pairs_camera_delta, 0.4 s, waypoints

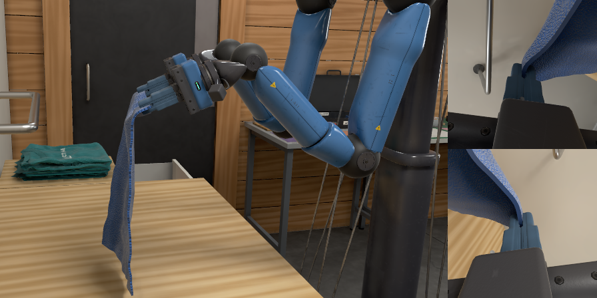R -190 -135 1206, -91 40 -7, -37 -89 -28, 3. L -153 -84 1002, -91 40 -9, 37 88 29, 3. Base. Camera 1384, 4 -97 -23

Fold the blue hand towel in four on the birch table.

R: position x=+4 y=-3 z=+2 rotation rx=-0.2 ry=-0.1 rz=+0.1 grip=-3 | L: position x=+4 y=-3 z=+3 rotation rx=-0.2 ry=-0.1 rz=+0.1 grip=-3 | base forward=-49 left=-10 turn_left=-8.2
